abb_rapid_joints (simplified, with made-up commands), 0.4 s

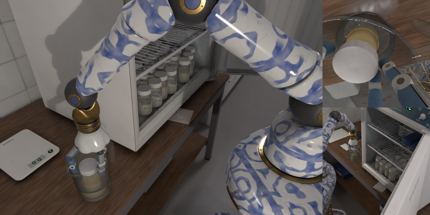R joints 19 49 -2 90 4 43 160, 545 -167 29, -1 3 -100, -100 5 1, 45, tips 0 -67 145, 9 8 155, -12 4 154. Torso joints 523. Camera 470 318 576, -18 -79 -59, -98 22 1
MoveAbsJ [18.5,48.9,-1.8,89.8,4.4,42.7,160.0], v10, fine, tool0;
g_MoveTo 44.9;
Set_thumb [0.0,-66.8,144.8];
Set_index [9.3,8.0,154.5];
Set_middle [-11.6,4.2,154.3];
Set_torso [523.0];

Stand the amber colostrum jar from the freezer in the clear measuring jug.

MoveAbsJ [18.4,48.1,-1.9,90.8,4.4,42.2,160.0], v10, fine, tool0;
g_MoveTo 50.3;
Set_thumb [0.0,-72.4,141.7];
Set_index [8.9,7.7,154.4];
Set_middle [-12.8,8.2,154.9];
